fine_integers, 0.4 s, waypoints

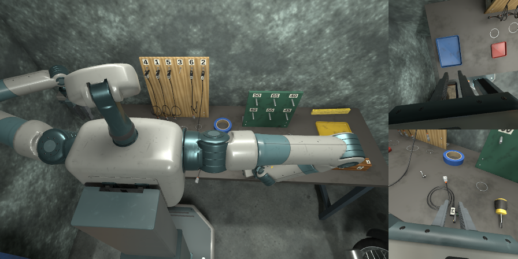R 338 -425 23, 67 23 -71, 33 -94 0, 30. L 402 387 308, 0 0 -100, 0 -100 0, 30. Base. Camera -282 -230 1131, 60 7 -80, 6 -100 -5
33783,-42459,2334,-27494,-4676,-11415,3024,40219,38747,30810,-31406,66,15,3010,0,0,0

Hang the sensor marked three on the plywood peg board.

33775,-42483,2315,-27511,-4667,-11390,24,40235,38753,30795,-31409,65,19,3010,-2,11,3
